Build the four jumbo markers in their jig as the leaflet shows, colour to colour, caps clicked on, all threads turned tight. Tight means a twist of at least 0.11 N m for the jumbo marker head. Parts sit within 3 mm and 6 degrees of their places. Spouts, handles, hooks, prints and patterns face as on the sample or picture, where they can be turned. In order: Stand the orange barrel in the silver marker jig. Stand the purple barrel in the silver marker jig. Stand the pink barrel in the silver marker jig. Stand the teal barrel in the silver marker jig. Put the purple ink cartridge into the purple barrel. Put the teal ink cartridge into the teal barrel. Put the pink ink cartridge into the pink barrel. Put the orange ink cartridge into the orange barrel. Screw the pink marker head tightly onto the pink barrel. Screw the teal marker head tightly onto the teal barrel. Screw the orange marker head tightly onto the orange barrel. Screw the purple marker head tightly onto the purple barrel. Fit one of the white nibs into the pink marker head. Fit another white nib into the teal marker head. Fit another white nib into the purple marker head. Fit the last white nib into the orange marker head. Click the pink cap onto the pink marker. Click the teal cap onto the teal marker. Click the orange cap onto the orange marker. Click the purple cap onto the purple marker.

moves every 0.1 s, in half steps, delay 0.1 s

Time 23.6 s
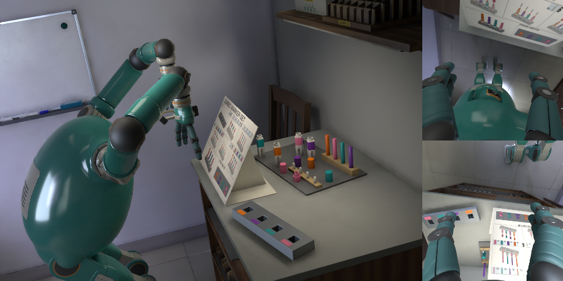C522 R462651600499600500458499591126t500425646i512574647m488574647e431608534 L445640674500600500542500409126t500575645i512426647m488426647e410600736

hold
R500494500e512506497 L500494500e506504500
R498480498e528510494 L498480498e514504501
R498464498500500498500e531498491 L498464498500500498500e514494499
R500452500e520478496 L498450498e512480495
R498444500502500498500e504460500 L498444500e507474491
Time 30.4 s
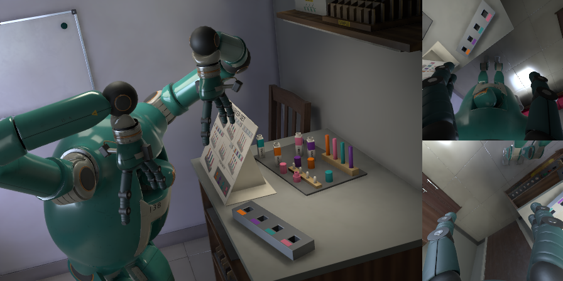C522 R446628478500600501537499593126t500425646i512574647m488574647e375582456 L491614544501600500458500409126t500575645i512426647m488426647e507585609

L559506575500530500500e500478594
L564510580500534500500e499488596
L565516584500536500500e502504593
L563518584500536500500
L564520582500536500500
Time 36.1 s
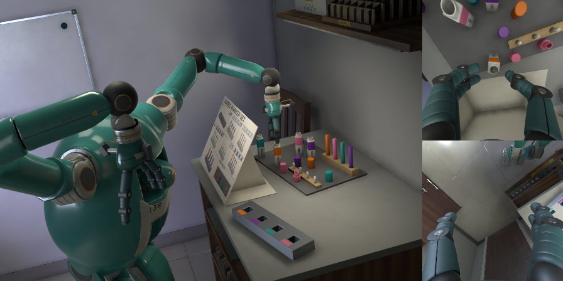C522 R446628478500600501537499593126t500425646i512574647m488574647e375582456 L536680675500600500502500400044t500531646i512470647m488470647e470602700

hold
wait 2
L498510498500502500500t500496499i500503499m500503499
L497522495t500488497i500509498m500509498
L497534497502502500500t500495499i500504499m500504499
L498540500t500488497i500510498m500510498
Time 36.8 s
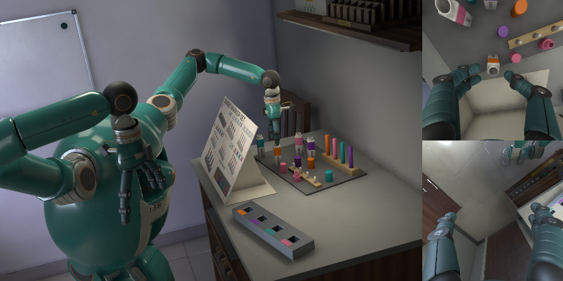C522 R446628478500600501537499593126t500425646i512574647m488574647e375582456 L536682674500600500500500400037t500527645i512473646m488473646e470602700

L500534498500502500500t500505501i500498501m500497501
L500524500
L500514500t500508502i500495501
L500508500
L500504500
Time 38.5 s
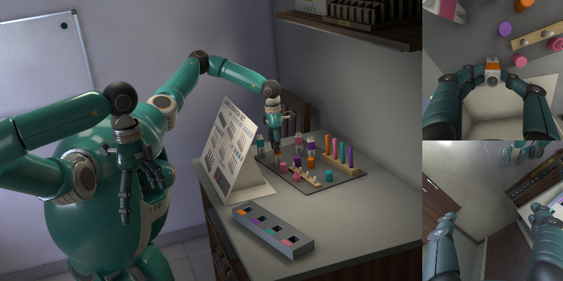C522 R446628478500600501537499593126t500425646i512574647m488574647e375582456 L536690674500600500499500400024t500520645i512479646m488479646e473604699

L500492500t500475488i500520492m500520492
L500474498500498500500t500477490
L503454488500494500500t500478490i500519493m500519493
L505436470500490500500t500479490
L510432447500490500500t500480491i500518494m500518494
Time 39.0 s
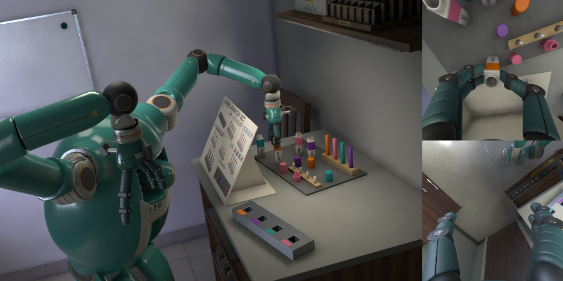C522 R446628478500600501537499593126t500425646i512574647m488574647e375582456 L536683672500600500502500400020t500518644i512480646m488481646e471603699

L515444423500488500500
L517462405500486500500
L519478396500486500500t500481492i500517494m500517494
L520490392500488502500t500482492i500516494m500516494e566508459
L520498394500488502500t500483493m500515495
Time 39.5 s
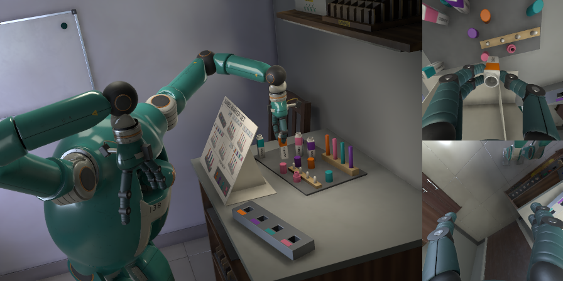C522 R446628478500600501537499593126t500425646i512574647m488574647e375582456 L541672649501600500514500401020t500518644i512480646m488481646e480605695

L520498394500486500500i500515495
L518502393500486500500t500484494m500514495
L516500393498486500500i500514495
L507502395498486500500t500485494
L495502394500486500500i500513496m500513496
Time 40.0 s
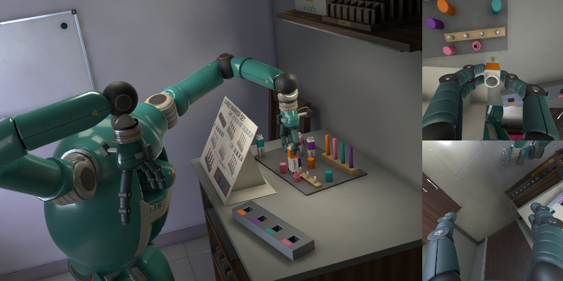C522 R446628478500600501537499593126t500425646i512574647m488574647e375582456 L546672620500600500527500404021t500518645i512481646m488481646e499607680

L478502395500488500500t500485494i500512496m500512496
L456500404498488498500t500486495e530494449
L434500420498486498500
L415500438500486500500
L405504456500486502500i500511496m500511496
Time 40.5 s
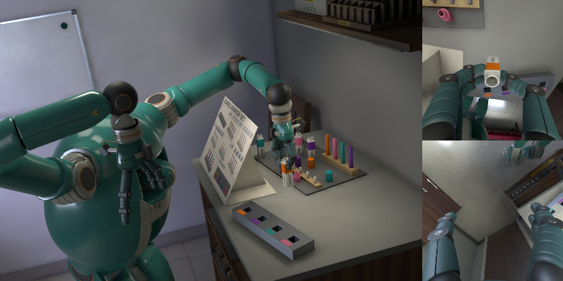C522 R446628478500600501537499593126t500425646i512574647m488574647e375582456 L535672595501600500538499408021t500519645i512481646m488481646e509607665

L399502465500486502500t500487495
L396506471500486502500
L405510475500488500500
L422516481500490500500e509496477
L445520488500492502500e507498477
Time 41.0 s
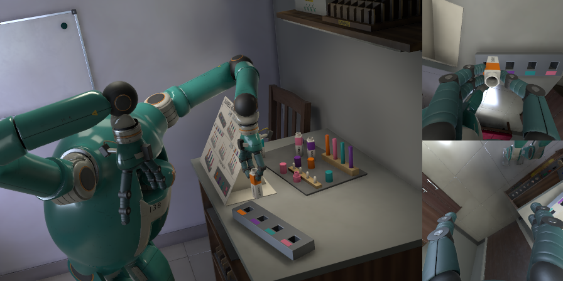C522 R446628478500600501537499593126t500425646i512574647m488574647e375582456 L509674587502600500549499413021t500519645i512481646m488481646e511606661

L471520493500494502500
L488518497
L496512499
L500506500
L500504500
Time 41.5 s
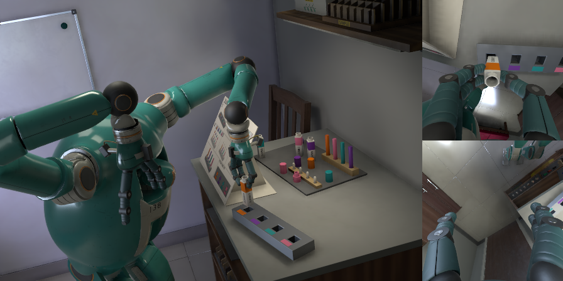C522 R446628478500600501537499593126t500425646i512574647m488574647e375582456 L503679585501600500552499414021t500519645i512481646m488481646e513607657

hold
hold
hold
L499508504
L497516505
L497520505
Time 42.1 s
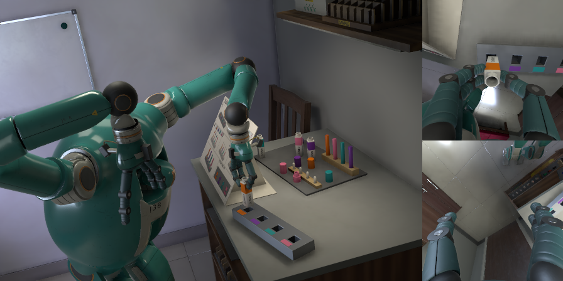C522 R446628478500600501537499593126t500425646i512574647m488574647e375582456 L503680586501600500552499414021t500519645i512481646m488481646e513607658

L497520503502498500500
L500518502
L500516500500500500500
L500518500
L500524500
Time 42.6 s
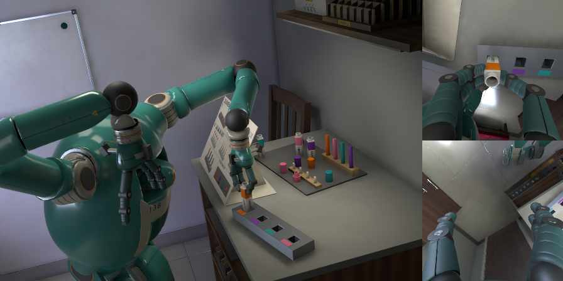C522 R446628478500600501537499593126t500425646i512574647m488574647e375582456 L502685586501600500552500415021t500519645i512481646m488481646e513610657

L500524500
L500524500
L500518500
L500512500
hold
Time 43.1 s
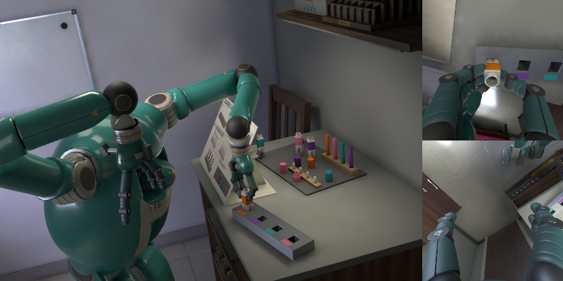C522 R446628478500600501537499593126t500425646i512574647m488574647e375582456 L503691586501600500552500415021t500519645i512481646m488481646e514613657

hold
L500502500t500490496i500508497m500508497
L500500500t500496499i500503499m500503499
L500498500t500501500i500499500m500499500
L500494500t500502500i500498500m500498500
L500480500t500503500i500497500m500497500
L500462502t500504500i500496500m500496500
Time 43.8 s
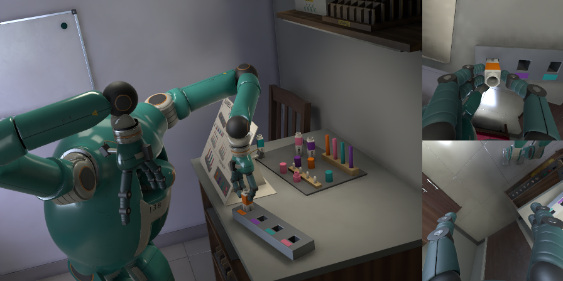C522 R446628478500600501537499593126t500425646i512574647m488574647e375582456 L503690586501600500552500415025t500521645i512479646m488479646e514613657

L503438503500494500500t500509500i500492500m500492500
L514420503500486500500e484454517
L537418510500480500500e479456520
L562426518500478500500
L583452525500476500500i500499501m500499501
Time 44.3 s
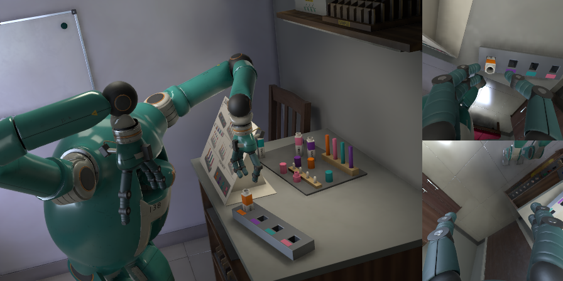C522 R446628478500600501537499593126t500425646i512574647m488574647e375582456 L508672588501600500561499421042t500530645i512471646m488471646e511605660

L596478530502476500500
L600496537502476500500t500501500
L599504544500476500500
L589508559500476498500
L581506569500476498500
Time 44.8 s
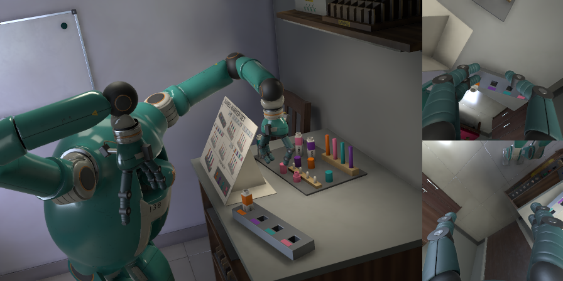C522 R446628478500600501537499593126t500425646i512574647m488574647e375582456 L533668598500600500577501437044t500531645i512470647m488470647e508605666

L572506580500476498500e480500533
L562508588500476498500e476498536
L551508593500476498500
L546506598500476500500
L541506599500476500500
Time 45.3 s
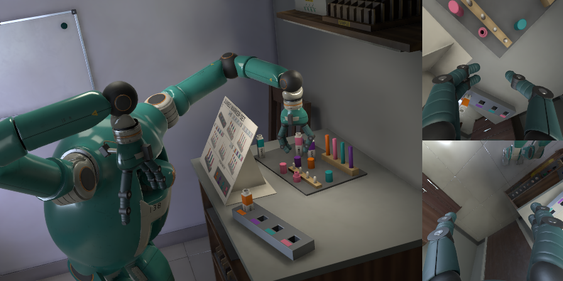C522 R446628478500600501537499593126t500425646i512574647m488574647e375582456 L550670621500600500590500456044t500531645i512470647m488470647e502606675

L537508600502476500500
L535508602502476498500
L535506602500476498500
L535506602500476500500
L535508600500476500500
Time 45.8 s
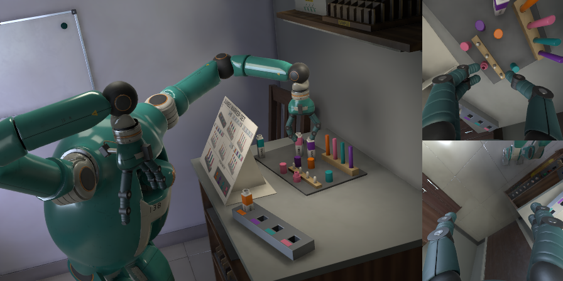C522 R446628478500600501537499593126t500425646i512574647m488574647e375582456 L560671649500600500597500477044t500531645i512470647m488470647e496607684

L535512600502476498500e497502503
L534516598502478498500
L529518582500480498500
L523522562500484500500
L514524540502490500500
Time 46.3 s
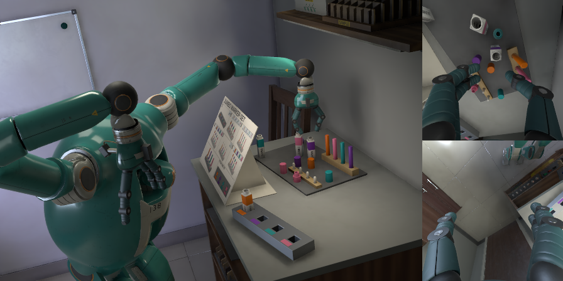C522 R446628478500600501537499593126t500425646i512574647m488574647e375582456 L568675673500600500600500497044t500531645i512470647m488470647e495609685

L506522518502494500500
L503516505
L502510500
hold
L500502500
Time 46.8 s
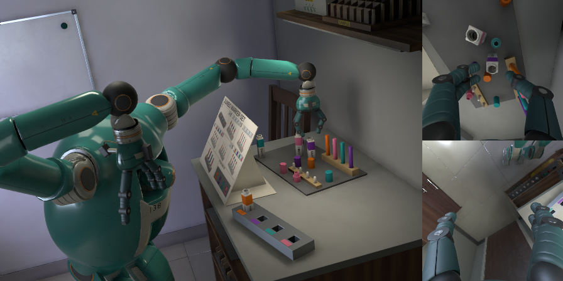C522 R446628478500600501537499593126t500425646i512574647m488574647e375582456 L569679677499600501600501501044t500531645i512470647m488470647e497611684

hold
hold
hold
L498512500500496500500t500498500i500503500m500503500
L496524499500494500500t500487497i500511497m500511497
L498534500t500497499i500503499m500503499
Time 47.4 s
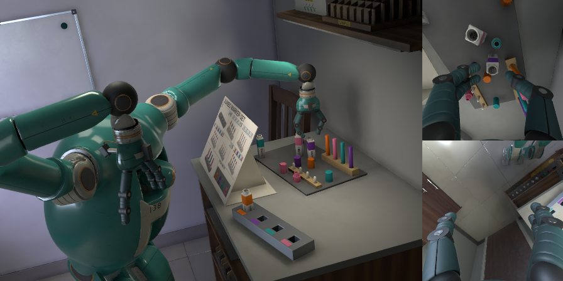C522 R446628478500600501537499593126t500425646i512574647m488574647e375582456 L569681677499600501600501503041t500530645i512472647m488472647e497612684

L498538500t500487496i500511497m500511497
L500534498t500504502i500496501m500496501
L500526498
L500516500t500508503
L500508500t500503501i500497501m500497501
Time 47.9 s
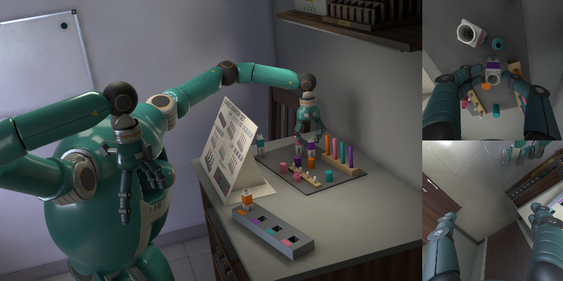C522 R446628478500600501537499593126t500425646i512574647m488574647e375582456 L569690677499600501600501504035t500526645i512475646m488475646e498614684

L500504500
hold
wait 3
Lt500494500i500505500m500505500
hold
Lt500494500i500505500m500505500
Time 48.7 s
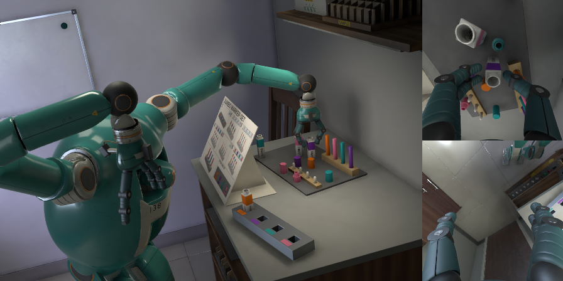C522 R446628478500600501537499593126t500425646i512574647m488574647e375582456 L569690677499600501600501503033t500525646i512475647m488475647e498615684

Lt500496500i500505500m500505500
Lt500495498i500503499m500503499
Lt500485495i500511497m500511497
L500492498t500480492i500515495m500515495
L498476498500502500500i500515495m500515495
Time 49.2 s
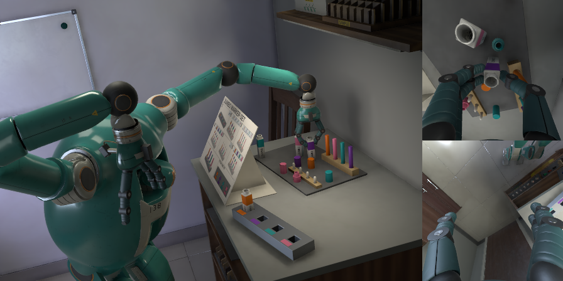C522 R446628478500600501537499593126t500425646i512574647m488574647e375582456 L569690677499600501600501503021t500518645i512480646m488480646e498615684

L496454489500508500500t500484493i500514495m500514495
L491436475500516500500t500486494i500512496m500512496
L482432453500520500500t500487495i500511497m500511497
L473442428500522500500t500488496i500510497
L468458413500524500500m500510497
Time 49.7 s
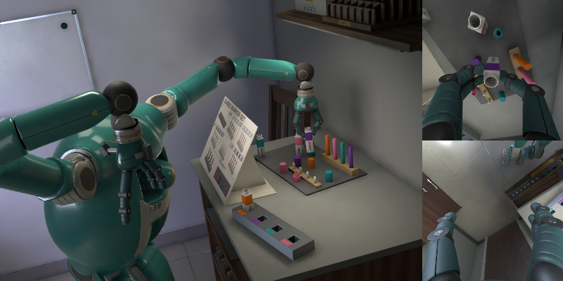C522 R446628478500600501537499593126t500425646i512574647m488574647e375582456 L566676669500600501600500491021t500518645i512480646m488480646e495610685

L466472404500524500500t500489496i500510497e499484496
L464484402500524502500t500490496i500509497m500509497e507486489
L465492400500524502500t500491496i500508497m500508497e512490484
L463498398498524502500t500491497i500507498m500507498
L463500400498524502500
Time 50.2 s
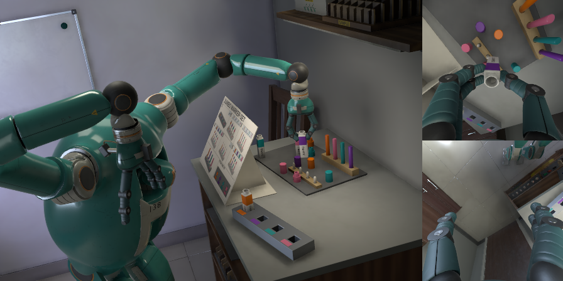C522 R446628478500600501537499593126t500425646i512574647m488574647e375581456 L557671643500600502595500469021t500519645i512480646m488481646e495606684

L465498400500524500500t500488496i500509497m500509497
L463498400500524500500
L463496400498522502500
L460498403500522502500e530492457
L456498404500524500500e528492455
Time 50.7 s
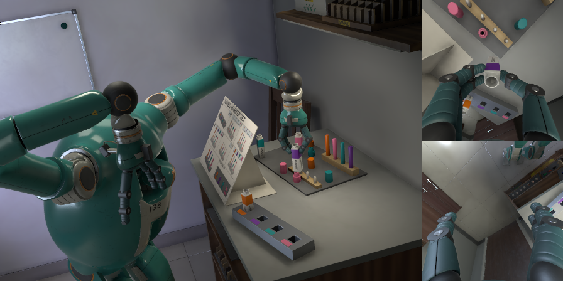C522 R446628478500600501537499593126t500425646i512574647m488574647e375582456 L547670616500600501586500450021t500519645i512480646m488481646e502606676

L451496405500524500500t500489496
L447498406498524502500
L444500412500524502500i500508498
L437498416500524500500
L431496421500524500500
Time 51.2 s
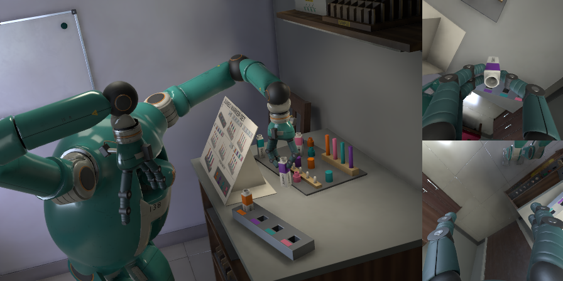C522 R446628478500600501537499593126t500425646i512574647m488574647e375581456 L534670591500600501573501431021t500519645i512480646m488481646e510606662

L427502424498524500500e518492445
L424510428498522502500t500490497m500508498
L433520440500520502500
L450534456500518500500
L471536473500514500500t500491497i500507498
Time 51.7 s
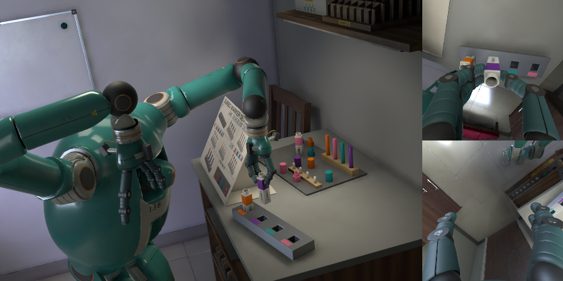C522 R446628478500600501537499593126t500425646i512574647m488574647e375581456 L515673573501600501557500418021t500519645i512480646m488480646e516605647

L486530489500508502500t500492497m500507498
L497520497t500493497i500506498m500506498
L500512500t500494498i500505498m500505498
L500506500
Lt500492497i500506498m500506498
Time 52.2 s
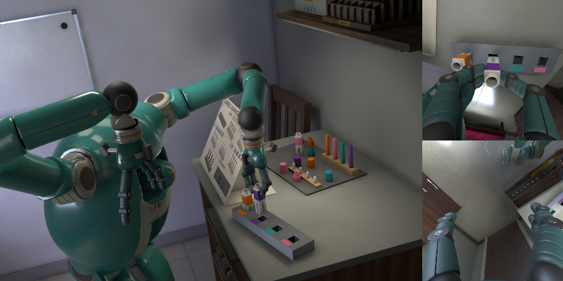C522 R446628478500600501537499593126t500425646i512574647m488574647e375582456 L513679570500600501553501415022t500519645i512480646m488480646e517609643

L500502500t500489497i500508498m500508498
Lt500488495i500509497m500509497
hold
Lt500489496
L500500500500502498500t500490497i500509498
